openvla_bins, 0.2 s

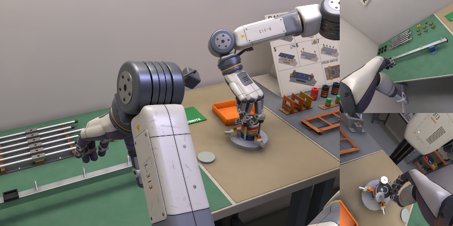R 219 13 1107, -1 87 50, 66 38 -65, 16, tips 16 30 124, 24 61 126, 6 61 125, -9 40 59, -21 40 53. L -89 93 684, 0 86 50, 72 35 -61, 96, tips 15 12 123, 21 -106 124, 4 -106 125, -13 -107 122, -28 -104 102. Base. Camera 665, -1 -86 -50

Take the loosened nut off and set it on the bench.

128 128 128 128 59 87 2 128 128 128 128 128 128 128 127 127 128 128 128 128 128 127 128 128 128 128 128 128 255 128 128 128 128 128 128 128 128 128 128 128 128 128 128 128 128 128 128
